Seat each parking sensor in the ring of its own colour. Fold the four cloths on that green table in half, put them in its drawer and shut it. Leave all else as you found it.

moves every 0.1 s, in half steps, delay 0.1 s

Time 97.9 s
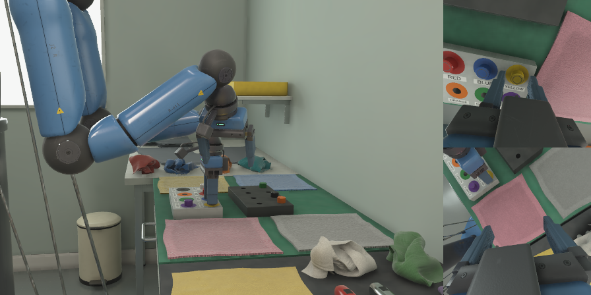C509 R504549497512588545597500474094e429535453 L493586550500600500518500402044e413534556

L500470500
L500482500
hold
hold
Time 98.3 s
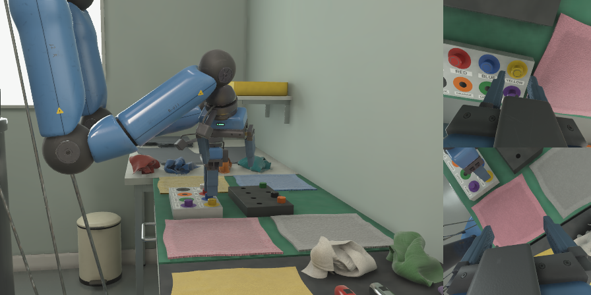C509 R504549497512588545597500474094e429535453 L493581550500600500518500402044e414534556

L536500505
L573498511
L588498511
L588498511
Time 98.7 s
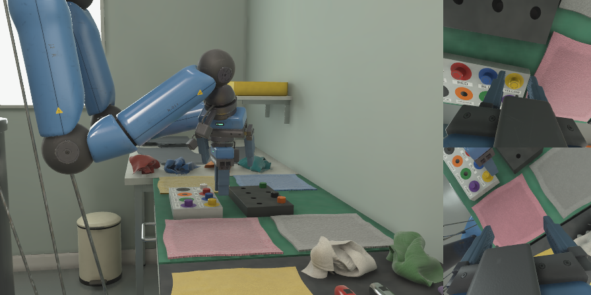C509 R504549497512588545597500474094e429535453 L503581552500600500518500402044e422533556

L587498513
L584498512
L584496512
L584496512
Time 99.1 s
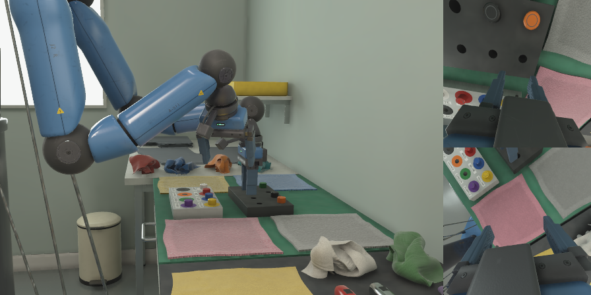C509 R504549497512588545597500474094e429535453 L522581555499600500518500402044e440526556

L587496513
L583498511
L560506507
L535514504
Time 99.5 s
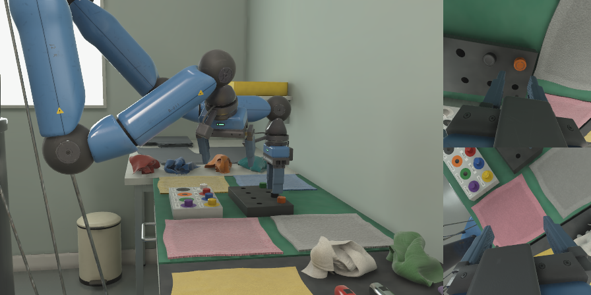C509 R504549497512588545597500474094e429535453 L540581557499600500518500402044e459513557

L514522502
L504526502500500497496
L498526501
L500518500
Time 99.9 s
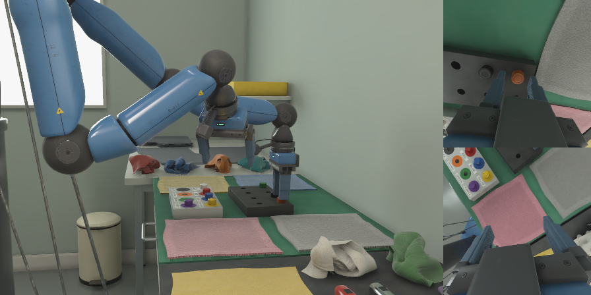C509 R504549497512588545597500474094e429535453 L543586558500600500518500402044e466507557

L502510499
hold
hold
L497498500500500500460
